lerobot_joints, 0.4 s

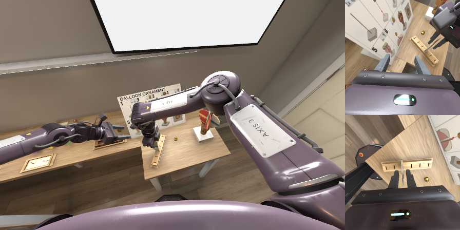R joints 95 -13 -122 73 -61 13 -77, 440 91 119, -1 -4 -100, 97 -26 0, 20. L joints 95 79 -126 110 -19 13 -116, 491 248 178, 41 -59 -69, -82 -57 0, 68. Torso joints 787. Base. Camera 134 0 734, 65 -4 -76, -5 -100 0
{"right_j1.pos": 94.5, "right_j2.pos": -12.5, "right_j3.pos": -122.0, "right_j4.pos": 73.2, "right_j5.pos": -61.4, "right_j6.pos": 13.4, "right_j7.pos": -77.3, "right_grip.pos": 18, "left_j1.pos": 94.9, "left_j2.pos": 79.4, "left_j3.pos": -125.6, "left_j4.pos": 109.7, "left_j5.pos": -19.1, "left_j6.pos": 12.7, "left_j7.pos": -116.1, "left_grip.pos": 62, "t1.pos": 786.8, "forward.pos": 0.0, "left.pos": 0.0, "turn_left.pos": 0.0}

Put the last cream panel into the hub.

{"right_j1.pos": 94.1, "right_j2.pos": -12.7, "right_j3.pos": -122.1, "right_j4.pos": 72.7, "right_j5.pos": -61.4, "right_j6.pos": 13.3, "right_j7.pos": -77.7, "right_grip.pos": 0, "left_j1.pos": 95.0, "left_j2.pos": 79.4, "left_j3.pos": -125.6, "left_j4.pos": 109.7, "left_j5.pos": -19.2, "left_j6.pos": 12.7, "left_j7.pos": -116.0, "left_grip.pos": 62, "t1.pos": 785.8, "forward.pos": 0.1, "left.pos": 0.2, "turn_left.pos": 0.0}
